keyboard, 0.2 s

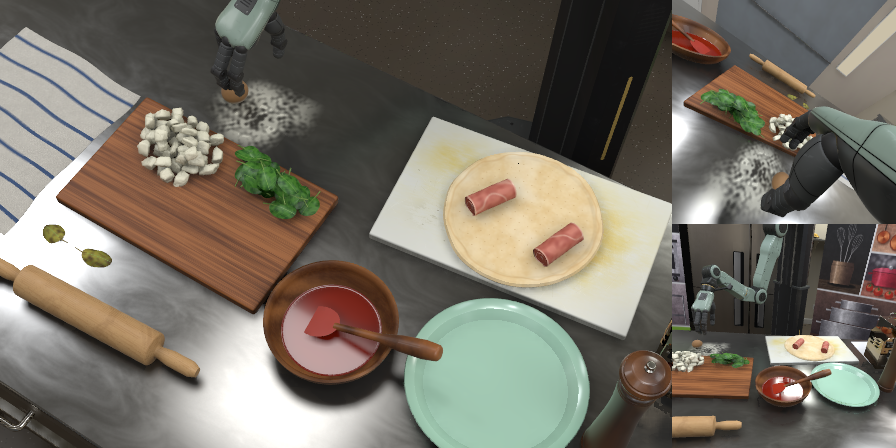R -164 1369 1161, 1 100 0, -69 1 -73, 86, tips 20 3 149, 31 108 150, 8 109 150, -14 48 80. Camera 1491, -2 85 52, 100 2 0

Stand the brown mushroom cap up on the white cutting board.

> a33 w18 q1 x1
